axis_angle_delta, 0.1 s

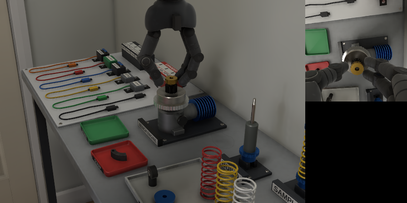R 569 282 141, 0 1 -100, 99 15 1, 30, tips 0 -27 177, 15 26 178, -15 26 178. Camera 421 -615 529, 11 89 -45, 99 -12 -1

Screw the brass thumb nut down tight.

position: 0.0 0.0 0.0; gripper: 2.0; thumb: 0.0 0.6 0.0; index: 0.0 -0.4 0.1; middle: 0.0 -0.6 0.0
